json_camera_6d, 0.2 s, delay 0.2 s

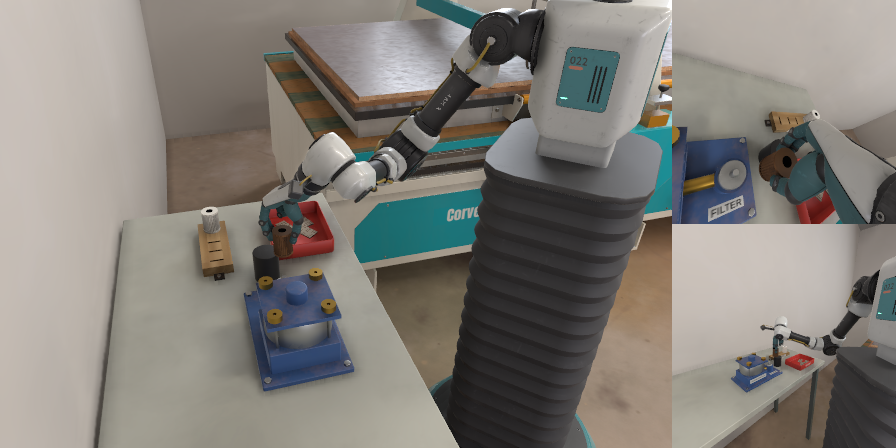R -112 24 1114, 1 85 53, -91 -22 36, 31, tips 15 23 124, 24 70 125, 6 70 125, -10 43 56, -22 42 51. Base. Camera 754, -1 -85 -53
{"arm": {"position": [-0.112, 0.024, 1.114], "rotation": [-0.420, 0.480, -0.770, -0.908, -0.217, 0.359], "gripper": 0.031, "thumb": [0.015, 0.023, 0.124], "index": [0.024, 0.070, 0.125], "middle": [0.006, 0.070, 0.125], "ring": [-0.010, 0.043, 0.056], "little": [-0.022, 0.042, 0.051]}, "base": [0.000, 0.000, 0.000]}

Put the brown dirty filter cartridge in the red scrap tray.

{"arm": {"position": [-0.115, -0.018, 1.196], "rotation": [-0.640, 0.411, -0.650, -0.769, -0.338, 0.543], "gripper": 0.017, "thumb": [0.019, 0.060, 0.109], "index": [0.022, 0.051, 0.119], "middle": [0.005, 0.052, 0.117], "ring": [-0.010, 0.043, 0.056], "little": [-0.021, 0.041, 0.051]}, "base": [0.000, 0.000, 0.000]}
